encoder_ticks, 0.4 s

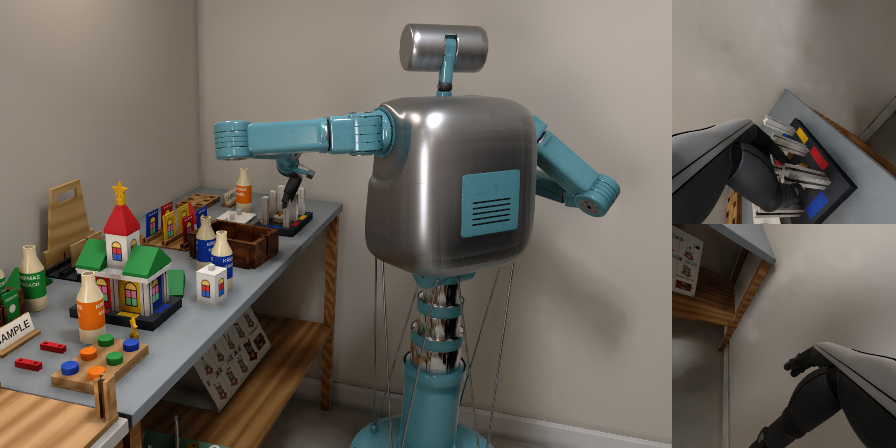R joints -44 34 24 144 31 -64 16, 249 -350 0, -9 0 -100, 100 0 -9, 96, tips 15 -12 123, 21 106 124, 4 106 125. L joints 87 69 -98 127 48 -46 24, 459 241 100, 19 16 -97, -72 70 -2, 17, tips 15 -25 124, 15 -69 126, 6 -44 71. Torso joints 319. Base. Camera -1279 1075 664, 82 -48 -31, -49 -87 4
1542,2431,2316,3682,2399,1322,2232,96,15,-12,123,21,106,124,4,106,125,3040,2833,932,3488,2595,1519,2325,17,15,-25,124,15,-69,126,6,-44,71,319,0,0,2048

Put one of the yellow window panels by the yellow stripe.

1542,2431,2316,3682,2399,1322,2232,96,15,-12,123,21,106,124,4,106,125,3075,2843,953,3504,2653,1488,2299,17,15,-24,124,15,-69,126,6,-44,73,319,0,0,2048
